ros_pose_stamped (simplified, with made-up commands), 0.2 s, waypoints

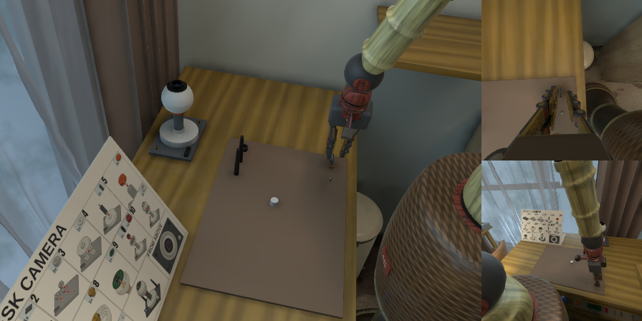R 272 -320 72, -3 -20 -98, -99 17 0, 20. Camera 541 537 829, -2 -72 -69, -100 -4 6
pose: {position: {x: 0.2717, y: -0.3203, z: 0.0717}, orientation: {x: 0.641, y: -0.761, z: 0.068, w: 0.078}}
gripper: {position: 0.0198}

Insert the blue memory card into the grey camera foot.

pose: {position: {x: 0.2726, y: -0.3207, z: 0.0708}, orientation: {x: 0.648, y: -0.755, z: 0.070, w: 0.076}}
